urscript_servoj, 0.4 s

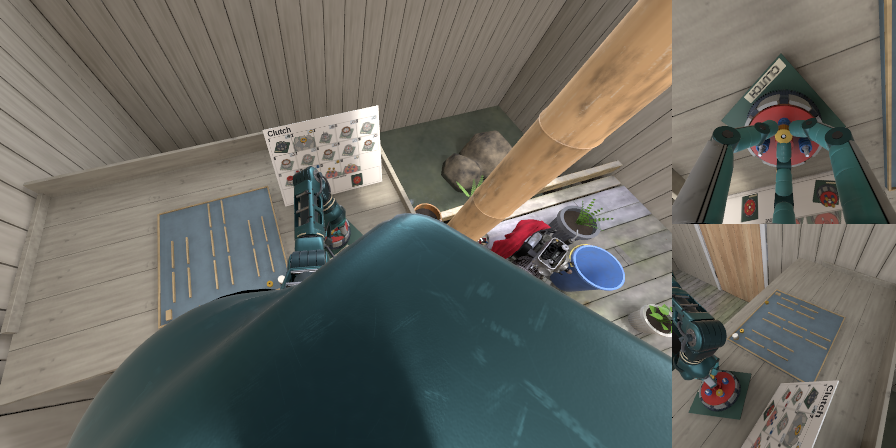R joints 48 28 63 -34 -114 -60, 311 -341 96, 0 0 -100, 100 8 0, 17, tips 0 -17 152, 14 8 152, -15 9 152. Torso joints 830. Base. Head -53 63. Camera 69 -50 885, 28 -36 -89, -79 -61 0
servoj([0.8369, 0.4812, 1.1028, -0.5929, -1.9860, -1.0470])
rq_move(226)
set_thumb([0.000, -0.017, 0.152])
set_index([0.014, 0.008, 0.152])
set_middle([-0.015, 0.009, 0.152])
set_torso([0.830])
set_base([0.000, 0.000, 0.0000])
set_head([-0.9180, 1.0966])

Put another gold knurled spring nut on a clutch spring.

servoj([0.8046, 0.3708, 1.2849, -0.6999, -1.7651, -1.4726])
rq_move(217)
set_thumb([0.000, -0.020, 0.152])
set_index([0.016, 0.009, 0.152])
set_middle([-0.017, 0.010, 0.152])
set_base([0.000, 0.000, -0.0003])
set_head([-0.9157, 1.0966])
